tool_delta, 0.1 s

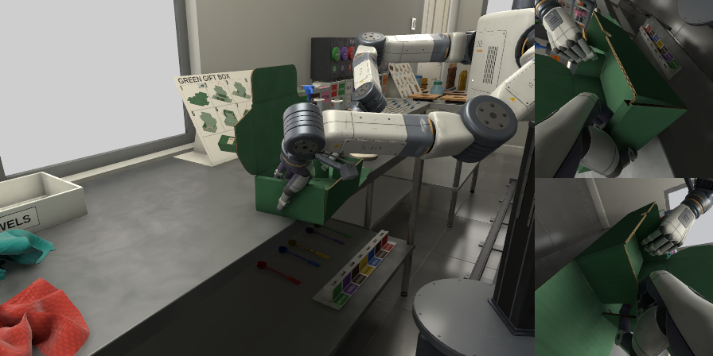R 143 312 969, -48 85 22, -42 0 -91, 0, tips 15 36 106, 20 50 108, 6 45 62, -10 43 56, -22 42 51. L 34 321 757, -43 89 16, -43 -4 -90, 4, tips 15 -27 123, 20 -45 124, 4 -46 125, -12 -53 120, -27 -49 109. Base. Camera 348, -1 33 94, 100 2 0

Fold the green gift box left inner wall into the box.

R503496500506500510500t501516489i503485489m500500501r500500500l500500500 L495485503502500502496t505471490i498517491m502513491r500500500l500500500 B500500500
